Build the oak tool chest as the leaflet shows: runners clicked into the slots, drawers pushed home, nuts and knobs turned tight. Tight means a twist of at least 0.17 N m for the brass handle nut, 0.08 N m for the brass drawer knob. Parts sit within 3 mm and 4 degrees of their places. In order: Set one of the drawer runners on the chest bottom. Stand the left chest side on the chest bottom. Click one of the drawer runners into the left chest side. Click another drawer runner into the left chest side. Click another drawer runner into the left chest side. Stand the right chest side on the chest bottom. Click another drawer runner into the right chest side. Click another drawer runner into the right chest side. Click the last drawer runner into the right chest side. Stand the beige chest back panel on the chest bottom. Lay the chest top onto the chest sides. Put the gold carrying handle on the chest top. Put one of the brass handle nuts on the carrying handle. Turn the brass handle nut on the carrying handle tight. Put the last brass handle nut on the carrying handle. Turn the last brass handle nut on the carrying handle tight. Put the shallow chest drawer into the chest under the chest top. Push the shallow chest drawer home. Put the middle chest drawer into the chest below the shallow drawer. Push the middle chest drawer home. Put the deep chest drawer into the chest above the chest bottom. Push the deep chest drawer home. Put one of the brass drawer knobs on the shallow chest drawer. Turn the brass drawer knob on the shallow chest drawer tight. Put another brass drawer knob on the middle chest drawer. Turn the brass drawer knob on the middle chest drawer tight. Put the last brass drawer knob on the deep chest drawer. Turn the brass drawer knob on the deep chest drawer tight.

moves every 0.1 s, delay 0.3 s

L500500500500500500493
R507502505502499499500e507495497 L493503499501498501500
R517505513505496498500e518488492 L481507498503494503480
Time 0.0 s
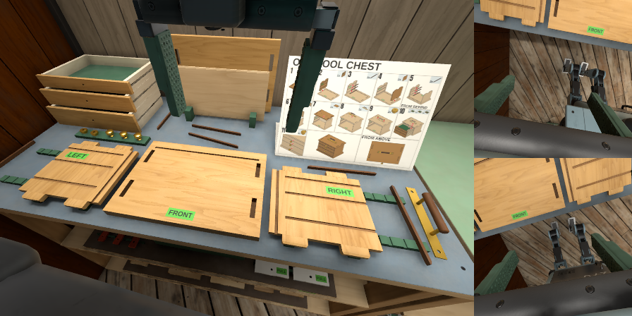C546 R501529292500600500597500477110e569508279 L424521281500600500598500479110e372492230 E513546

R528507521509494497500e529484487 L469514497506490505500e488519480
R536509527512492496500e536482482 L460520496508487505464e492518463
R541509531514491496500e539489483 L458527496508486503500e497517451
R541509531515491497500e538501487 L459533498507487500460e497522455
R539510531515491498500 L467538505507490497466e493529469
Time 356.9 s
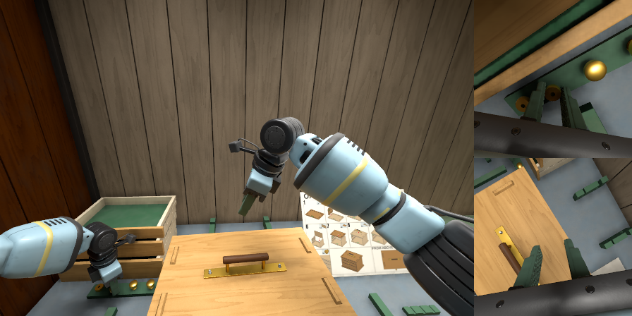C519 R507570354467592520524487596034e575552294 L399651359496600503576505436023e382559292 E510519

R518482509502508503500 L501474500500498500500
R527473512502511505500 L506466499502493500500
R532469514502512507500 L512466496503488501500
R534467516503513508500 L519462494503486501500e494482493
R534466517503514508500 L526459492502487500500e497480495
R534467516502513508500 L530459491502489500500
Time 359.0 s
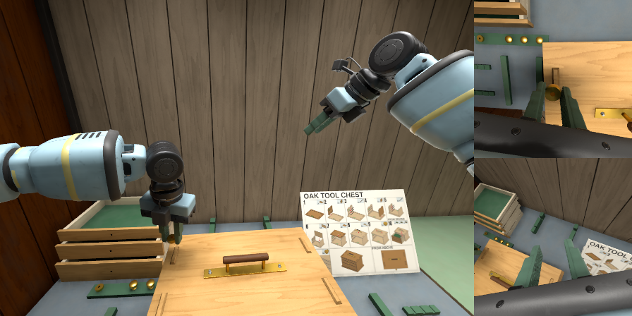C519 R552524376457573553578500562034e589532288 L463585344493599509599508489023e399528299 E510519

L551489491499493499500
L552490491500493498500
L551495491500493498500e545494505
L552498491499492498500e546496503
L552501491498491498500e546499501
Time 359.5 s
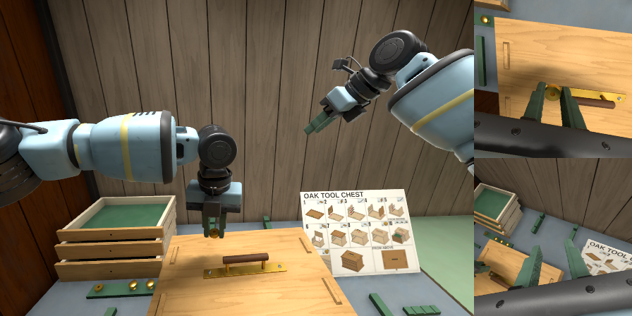C519 R552524376457573553578500562034e589531287 L491576339494600507600505502023e421520305 E510519

L551506491498491497500
L547511493497490497500
L539518494496488497500
L523523496497492497500
L507524499499497498500
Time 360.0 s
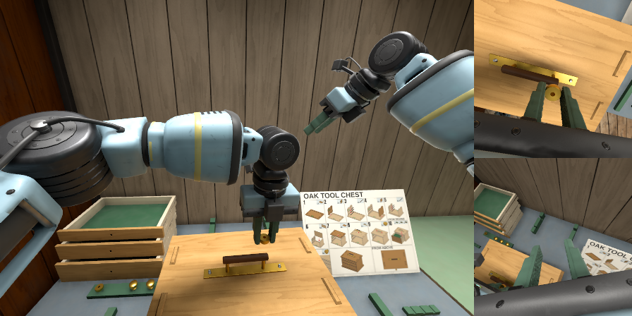C519 R552524376457573553578500563034e589531288 L519577335497600503598502518023e446519307 E510519

L499515500
L499505500
hold
hold
hold
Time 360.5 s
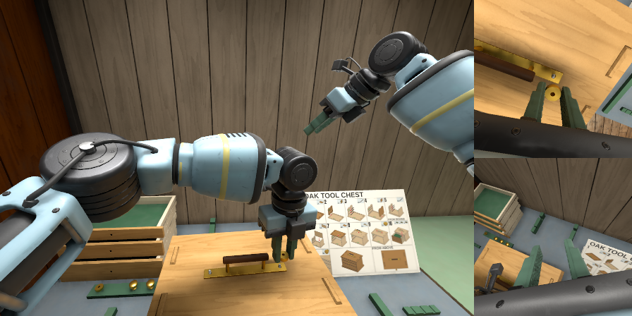C519 R552524376457573553578500563034e589531288 L527587334500600500596500528023e455526309 E510519

hold
L498505503501499500500
L497510505e499501501
L497512505
L498510503
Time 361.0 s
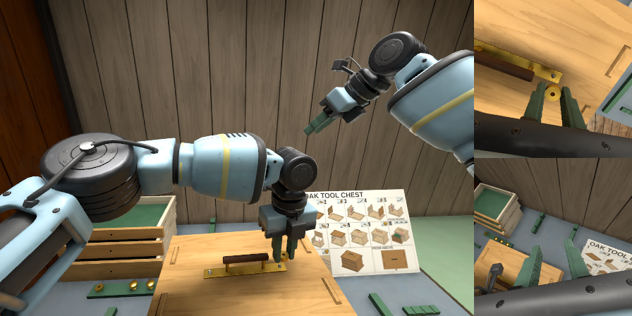C519 R552524376457573553578500563034e589531288 L527587334500600500596500528023e455526309 E510519

L500506501
hold
hold
hold
L500501500
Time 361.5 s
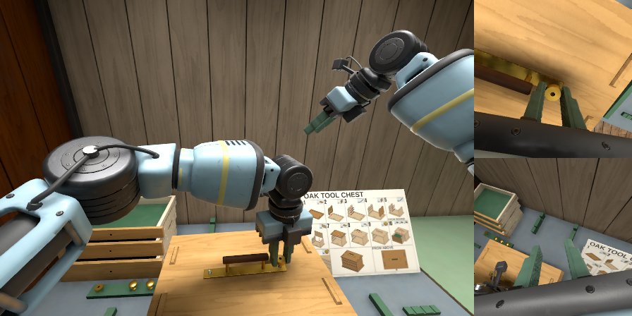C519 R552524376457573553578500563034e589531287 L526592335500600501596500528023e454528309 E510519

L500503500
L500504499499499500500
L500505499
hold
L500503500
L500500500
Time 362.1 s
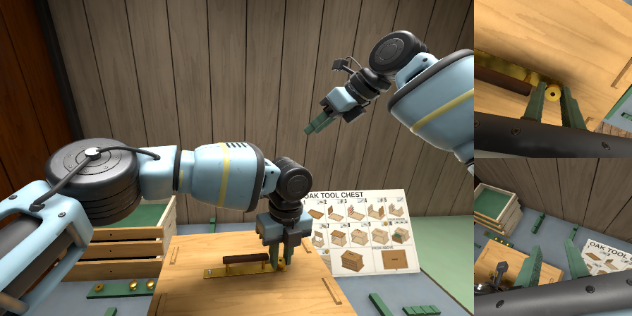C519 R552524376457573553578500563034e589531288 L526593335500600500596500529023e455528309 E510519

hold
hold
hold
hold
hold
L500499500
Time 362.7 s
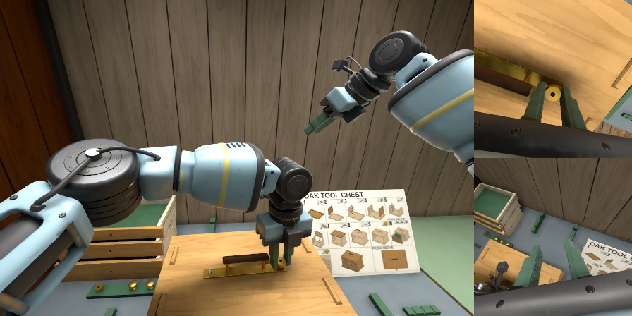C519 R552524376457573553578500563034e589531288 L526593335500600500596500529023e455529309 E510519

L500497500
L500496500
L500496500
hold
hold
hold
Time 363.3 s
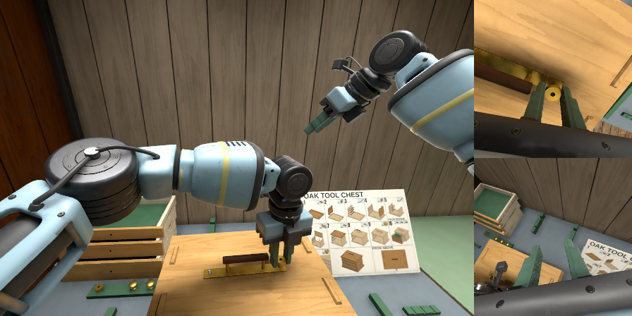C519 R552524376457573553578500563034e589531288 L526592335500600500596500529023e454528309 E510519

L500501501501500501500
L500502501502501501500
L500504501
L500504500
L500503500
hold
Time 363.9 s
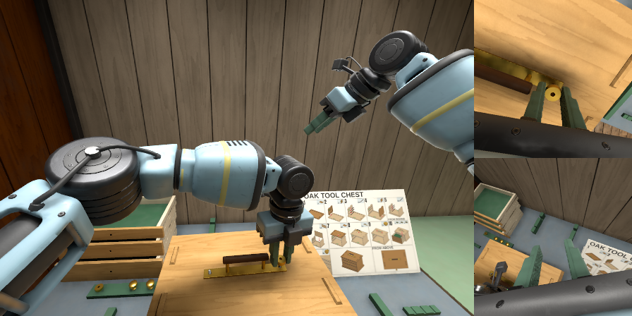C519 R552524376457573553578500563034e589531287 L526592335499600501596500529023e455528309 E510519

L500501500
hold
hold
L500500499500509500500
L500500499500524500500
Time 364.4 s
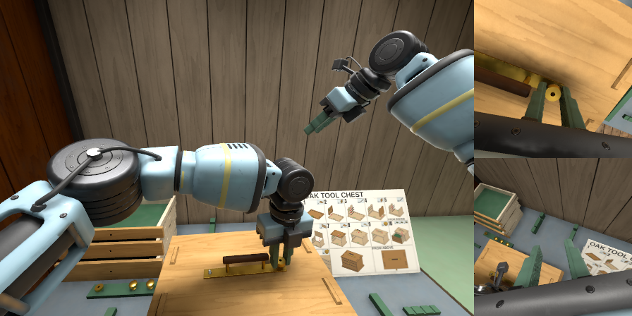C519 R552524376457573553578500563034e589531287 L526594336499600502596500528022e455529309 E510519

L500500500500535500500
L500501500500539500500
L500501500500539501500
L500501500500539501500
L500501500500538501500
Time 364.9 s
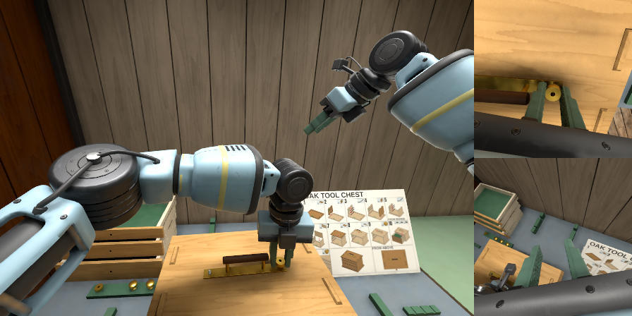C519 R552524376457573553578500563034e589531287 L526594336500600502600500490022e454531310 E510519

L500501500500539501500
L500501500500539501500
L500501500500539501500
L500501500500539500500
L500500500500539500500
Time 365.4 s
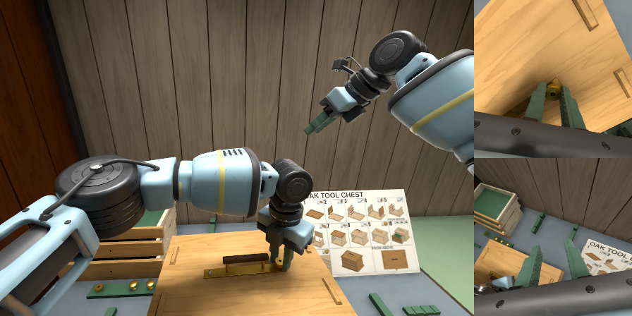C519 R552524376457573553578500563034e589531288 L526594335500600502567501426022e453535312 E510519

L500500500500539501500
L500501500500539501500
L500501501500538501500
L500501501500539500500
L500500501500539500500
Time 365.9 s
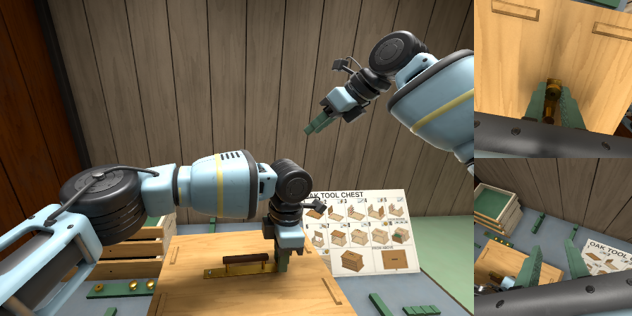C519 R552524376457573553578500563034e589531287 L526594335500600501500501400022e453539313 E510519

L500500501500539501500
L500501501500539501500
L500501501500539501500
L500501501500538501500
L500501501500539501500
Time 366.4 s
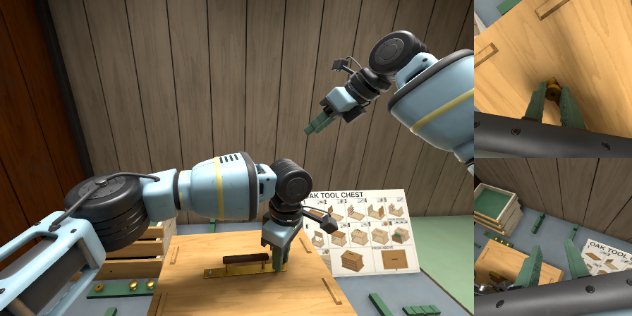C519 R552524376457573553578500563034e589531288 L526594335500600501433500426022e453543313 E510519

L500500501500539500500
L500500501500539500500
L500501501500539501500
L500501501500539501500
L500500501500539500500
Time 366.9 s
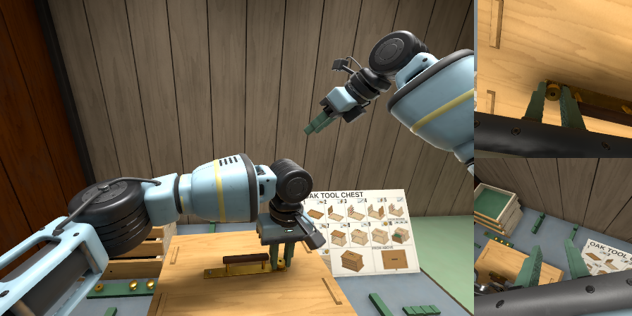C519 R552524376457573553578500563034e589531288 L526594335499600500401499490021e453545314 E510519

L500500501500539500500
L500501501500537500500
L500501500500524500500
hold
hold
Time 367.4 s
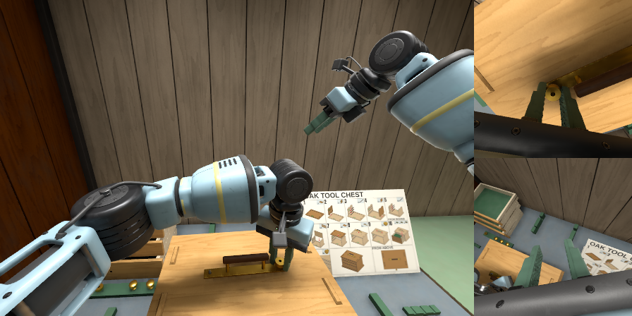C519 R552524376457573553578500563034e589531288 L526594335499600500419499559021e453547314 E510519

hold
L500499500500500500500
L500498500
L501497500
hold
L500500500
hold
R500501500
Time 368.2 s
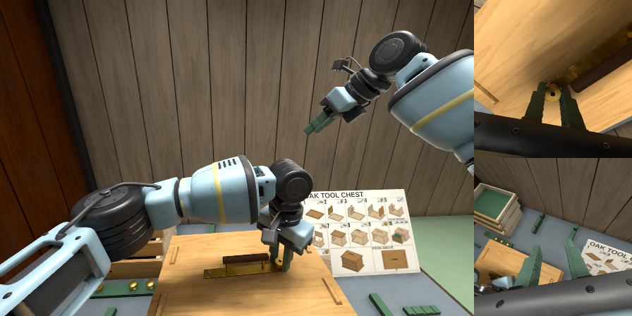C519 R552524376457573553578500563034e589531287 L526594335499600500429499570021e453548314 E510519

hold
hold
hold
L501500500500500500511
hold
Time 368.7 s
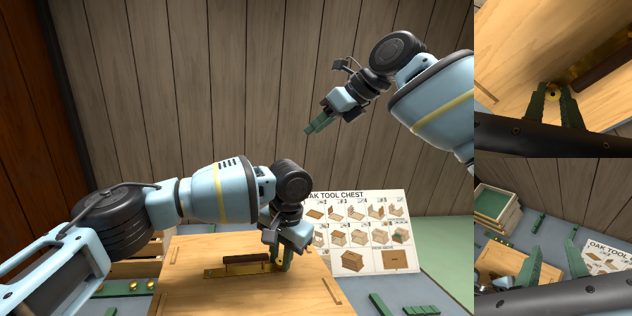C519 R552524376457573553578500563034e589531288 L526594335499600500429499570021e453548314 E510519

L500500500
hold
L500497500500489500500
L500491500499467499500
L500489500499450499500
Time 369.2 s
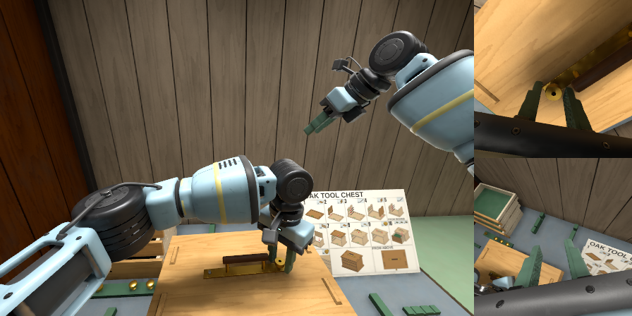C519 R552524376457573553578500563034e589531288 L526594335499600501429499570032e453548314 E510519

L500494500500444500500e499493499
L500498500500442500500e501494500
L500499500500442500500
L500501500499442500500
L500500500499442500500e500496499
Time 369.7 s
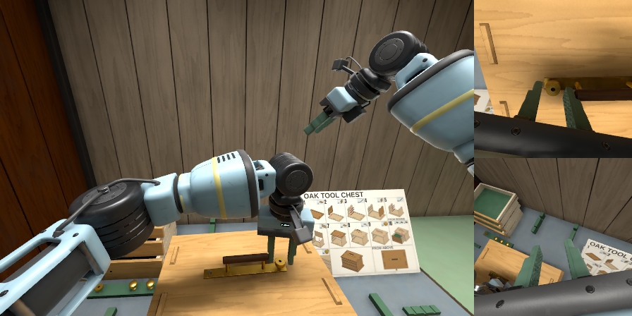C519 R552524376457573553578500563034e589531288 L526591335500600500400500502032e453546314 E510519

L500500500499443500500
L500499500500443500500
L500501499500442501500e499497500
L500500500499443500500
L500500500499443500500
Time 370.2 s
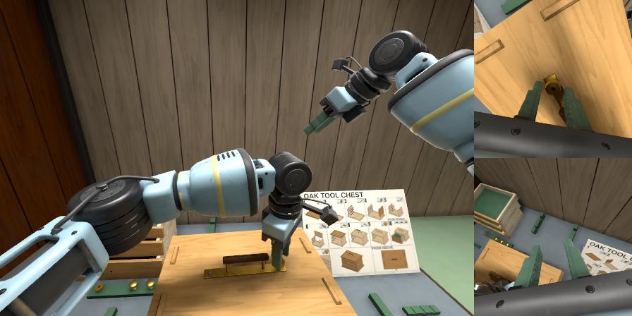C519 R552524376457573553578500563034e589531288 L526591335500600499452500412032e453545314 E510519

L500500500500442500500e499495499
L500500499500443501500
L500500499499443500500
L500501500499442500500e498495499
L499500501500442500500
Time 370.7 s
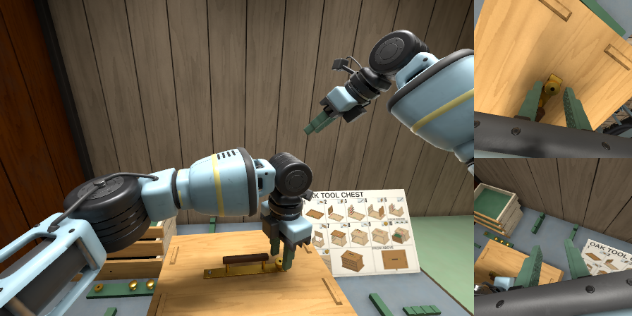C519 R552524376457573553578500563034e589531287 L526591335500600500555500417032e453543313 E510519

L500499500500443500500
L500500499499443500500
L500500500499443500500e500494499
L500500500500442501500
L500503500500443501500
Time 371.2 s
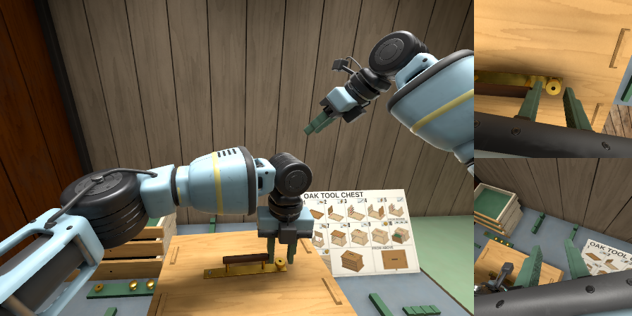C519 R552524376457573553578500563034e589531288 L526591335501600500600499509032e452541313 E510519

L500510500500443500500e499498500
L499512500500453500500
L499506500500476500500
hold
hold
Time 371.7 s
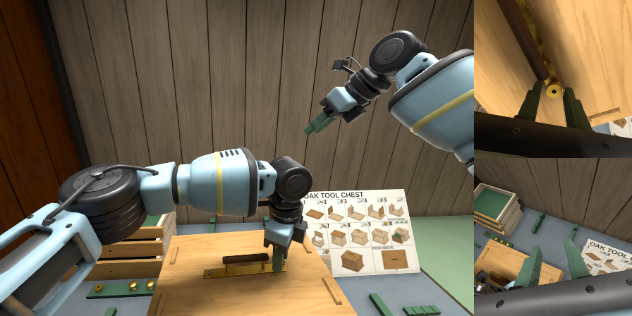C519 R552524376457573553578500563034e589531287 L526593335500600500540500592032e453539313 E510519

L500500500500500500500
hold
L500500500
hold
L500500501499500499500
L499501502499500499467
L499501501
hold
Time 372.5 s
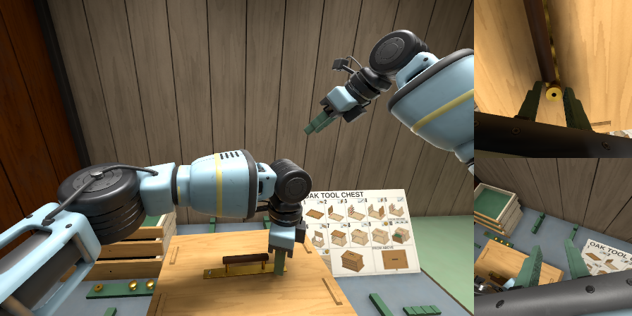C519 R552524376457573553578500563034e589531287 L526594335500600500528500596032e452539313 E510519

hold
L500500500500507500500
L500500500500523500500
L500500500500535500500
L500500499500538500500
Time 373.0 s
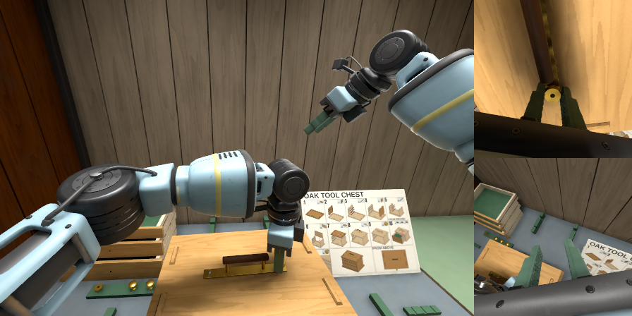C519 R552524376457573553578500563034e589531287 L526594335501600499528500596023e452539313 E510519

L500500499501539500500
L500500499501540500500
L500499499500540500500
L500499499500539500500
L500499499500539500500
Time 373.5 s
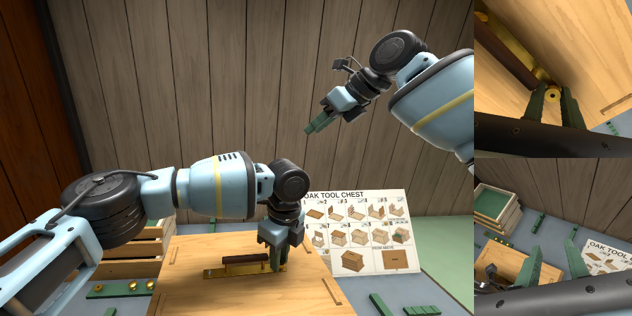C519 R552524376457573553578500563034e589531287 L526594335500600500577500564023e452542313 E510519

L500499499500539500500
L500499499500539500500
L500499499500539500500
L500499499500539500500
L499499500500540500500
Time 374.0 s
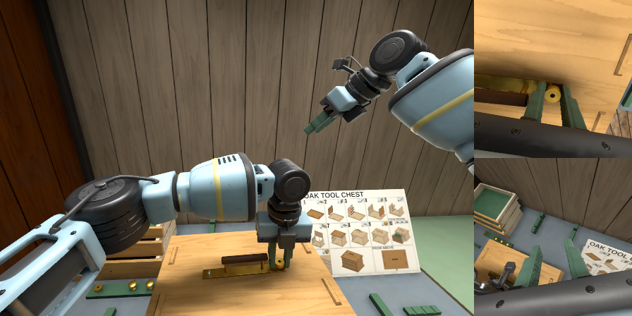C519 R552524376457573553578500563034e589531287 L526594335500600500600500495023e452544313 E510519

L499499500500540500500
L499499500500539500500
L499499500500539499500
L499499500500539499500
L499499501501539500500
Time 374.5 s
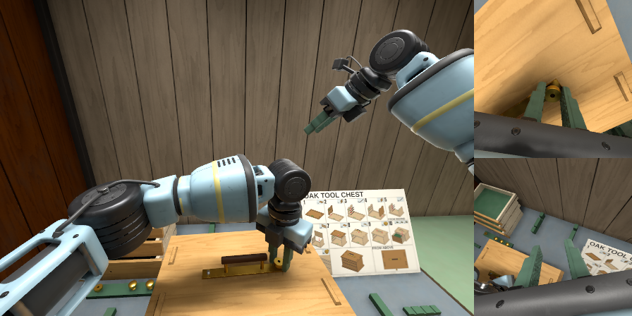C519 R552524376457573553578500563034e589531287 L526594335500600500570500429023e452547314 E510519

L499499501501539500500
L499499501501539500500
L499499502501539500500
L499499502501539500500
L500499502501539500500
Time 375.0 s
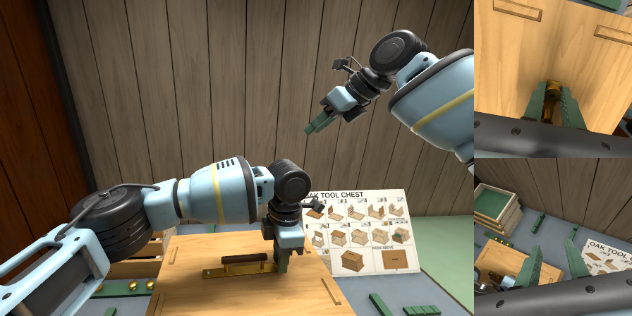C519 R552524376457573553578500563034e589531287 L526595335500600500504500400023e452549314 E510519

L500499502501539500500
L500499502500539500500
L499498502500539499500
L499498502501539499500
L499498502501539500500
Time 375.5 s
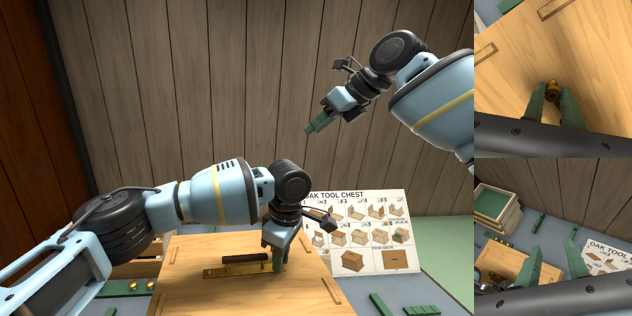C519 R552524376457573553578500563034e589531287 L526595335500600499435500424023e453550314 E510519

L499498501501539500500
L500498501501539500500
L500498501501539500500
L500498501500539499500
L500498501500539499500
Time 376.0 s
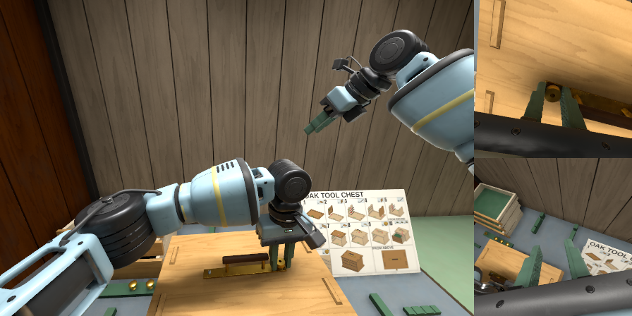C519 R552524376457573553578500563034e589531287 L526595334500600499401500487023e453552314 E510519

L500498501500539500500
L501498501500533500500
L501498501500518499500
hold
hold
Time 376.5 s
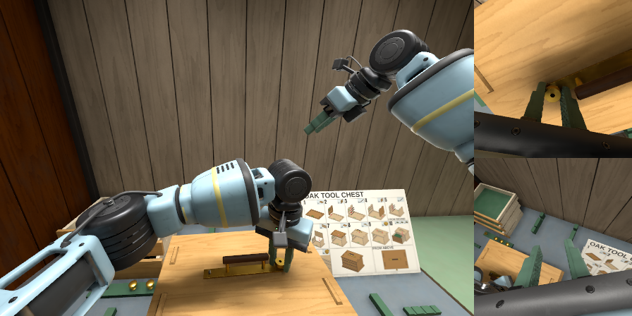C519 R552524376457573553578500563034e589531287 L526595334499600498418500558023e454553314 E510519

L500500500500500500500
hold
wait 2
L500500500500500500510
hold
hold
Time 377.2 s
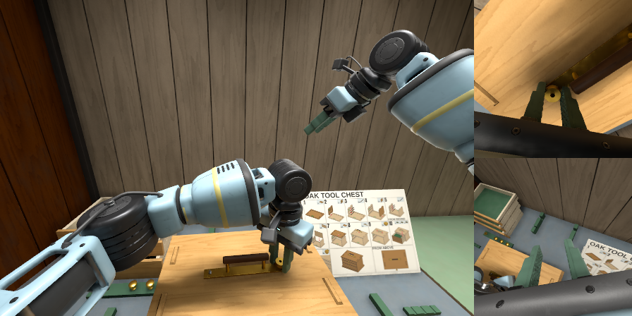C519 R552524376457573553578500563034e589531287 L526595335499600498429500570023e454553314 E510519

hold
hold
L500496500501486499500
L501489501502464499500
L500487501501450500500
L500493500500446500500e500495500
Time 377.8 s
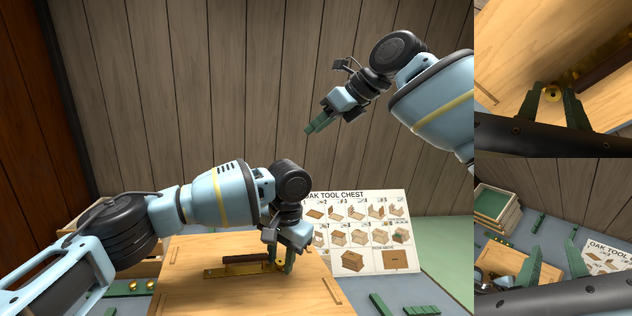C519 R552524376457573553578500563034e589531287 L526595335499600498429500570033e454553314 E510519

L500498500500443500500e500497500
L500500501500443500500
L500500500500442500500
L500500500499442500500e501499500
L500499500499443500500
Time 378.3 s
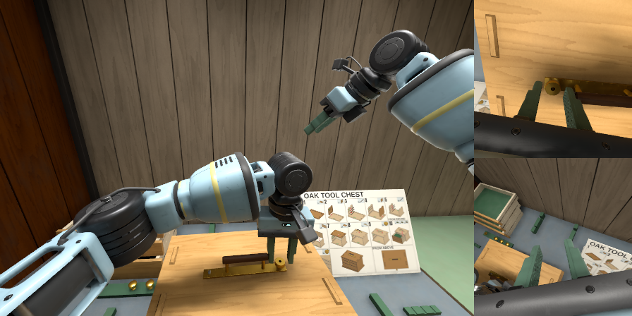C519 R552524376457573553578500563034e589531287 L526591335500600500400500490033e454551314 E510519

L500499500500443501500
L500500500500442501500
L500500500499442500500e499499500
L500500500499442499500
L499500501500443500500
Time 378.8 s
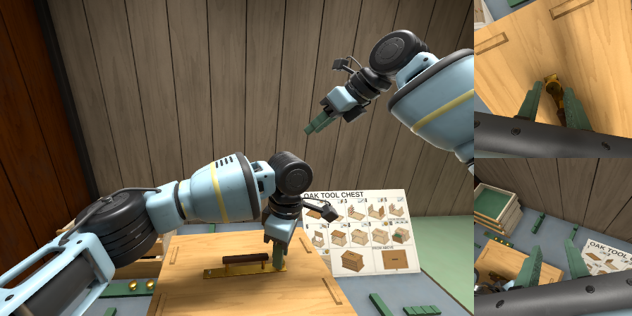C519 R552524376457573553578500563034e589531287 L526591335499600500462500407033e454551314 E510519

L499500501500443500500
L500500500499442500500e500499500
L500500500499443500500
L500499500500443500500
L500500500500442500500
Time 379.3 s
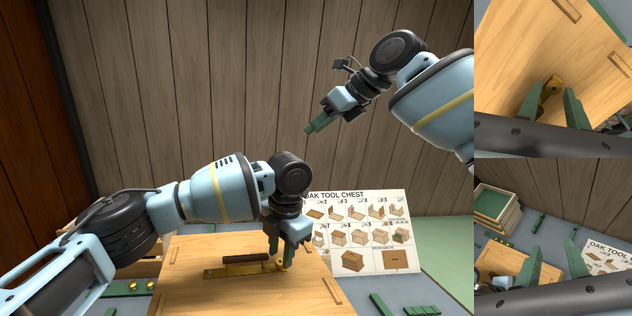C519 R552524376457573553578500563034e589531287 L526590335500600500564500423033e454552314 E510519

L500500500499442500500e499499500
L500500500499442500500
L500500501499442500500
L500503500500443500500e499501500
L500509500500443500500
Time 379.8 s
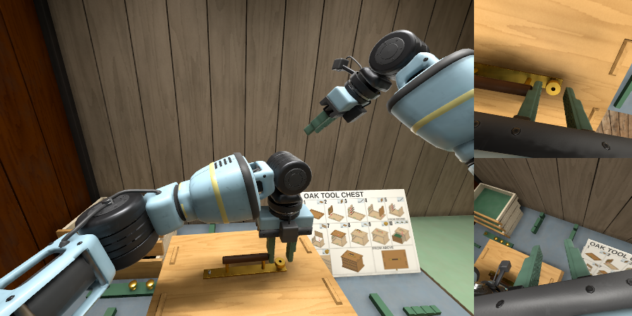C519 R552524376457573553578500563034e589531287 L526591335500600499598500521033e454552314 E510519

L500511500499454500500
L500508500499476500500
hold
hold
hold
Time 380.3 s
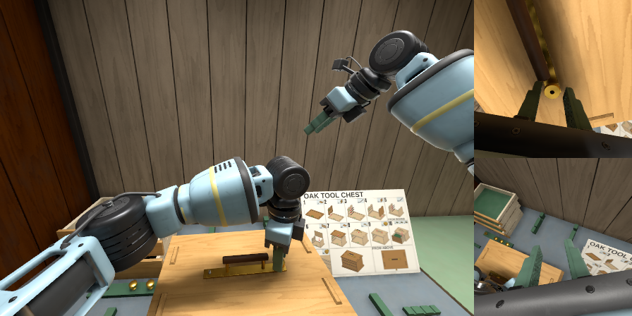C519 R552524376457573553578500563034e589531288 L526594335501600499533500594033e453554314 E510519

hold
L499501499
L499501499501500501467
hold
hold
hold
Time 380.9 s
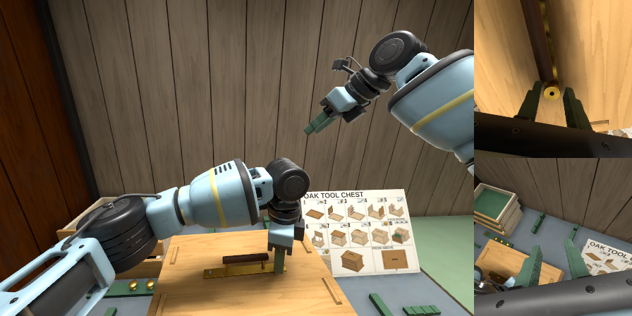C519 R552524376457573553578500563034e589531287 L526594335501600499528500596033e453554314 E510519

L500500499500508500500
L500500499500523500500
L500500499500535500500
L500500499500539500500
L500500499500539500500
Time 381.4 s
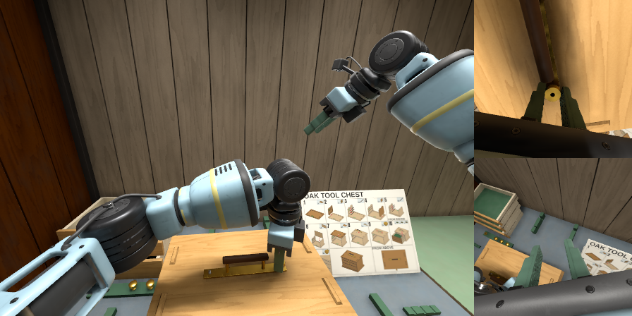C519 R552524376457573553578500563034e589531287 L526594335500600500532500595022e453554314 E510519

L500500499500540500500
L500500499500540500500
L500500499500539500500
L500500499500539500500
L500500499500540500500
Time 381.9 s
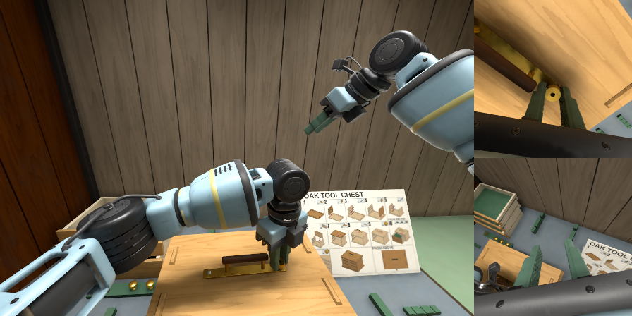C519 R552524376457573553578500563034e589531287 L526594335500600500586500552021e453555314 E510519

L500500499500540500500
L499500499501540500500
L499499499501539500500
L499499499500539500500
L500499500500540500500
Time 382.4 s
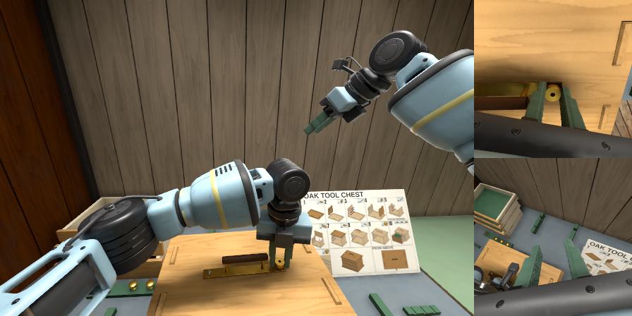C519 R552524376457573553578500563034e589531287 L526595335500600499598500480021e454555314 E510519

L500499500500540500500
L499499500500539500500
L499499500500539500500
L499499500501539500500
L499499501501539500500
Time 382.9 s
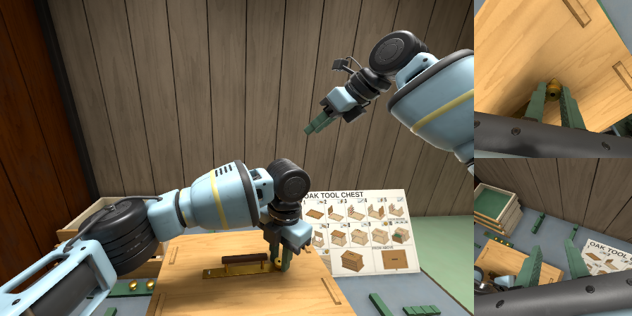C519 R552524376457573553578500563034e589531287 L526595335500600499559500419021e454556314 E510519

L499499501500539500500
L499499501500539500500
L500499501501539500500
L500499501501539500500
L500499502501539500500
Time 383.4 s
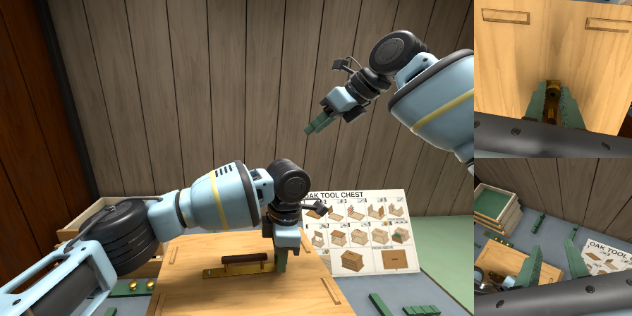C519 R552524376457573553578500563034e589531288 L526595335500600499489499401021e454556314 E510519

L499499502500539500500
L500499501500539500500
L500499501501539500500
L500499501501539499500
L499499502501539499500
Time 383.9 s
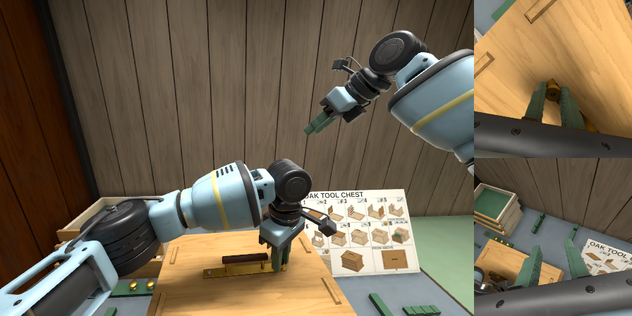C519 R552524376457573553578500563034e589531288 L526595335500600499424499434021e454556314 E510519

L500499501500539500500
L500499501500539500500
L500499501501539500500
L500499501501539500500
L500499501501539500500
